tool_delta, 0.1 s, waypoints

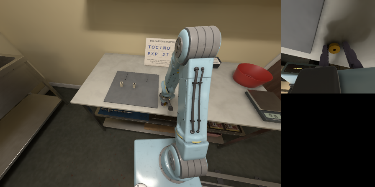R 168 637 415, 0 100 0, 89 0 45, 35. Base. Camera 1450, 0 78 63, 100 0 0

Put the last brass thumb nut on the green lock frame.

R499500500500500500465 B500500500
